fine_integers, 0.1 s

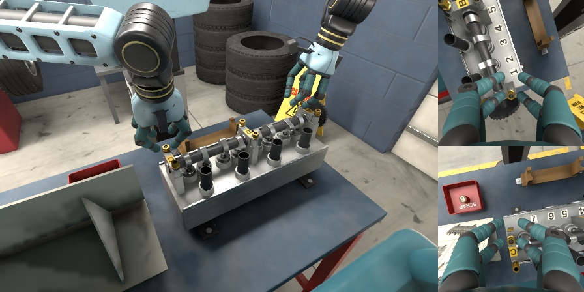R 407 -120 194, -29 5 -96, 17 98 0, 21, tips 19 -19 131, 19 18 131, -19 18 131, -19 -18 131. L 419 227 194, -10 -28 -96, -94 34 0, 20, tips 19 19 131, 19 -18 131, -19 -18 131, -19 18 131. Base. Camera 796 -202 509, -66 35 -66, 48 88 0
40722,-12036,19433,-2472,-28330,-343,2100,1853,-1881,13081,1857,1839,13076,-1857,1775,13057,-1857,-1841,13084,41856,22696,19395,16558,-23620,2477,2048,1853,1859,13103,1857,-1809,13101,-1857,-1767,13130,-1857,1791,13101,0,0,0

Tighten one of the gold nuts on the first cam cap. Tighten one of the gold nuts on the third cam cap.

40701,-12294,19994,-285,-28417,-7,2029,1853,-1820,13161,1857,1875,13042,-1857,1795,13054,-1857,-1846,13082,42076,22637,19883,18395,-22356,2753,2137,1853,1885,13116,1857,-1858,13125,-1857,-1834,13146,-1857,1818,13111,5,2,1
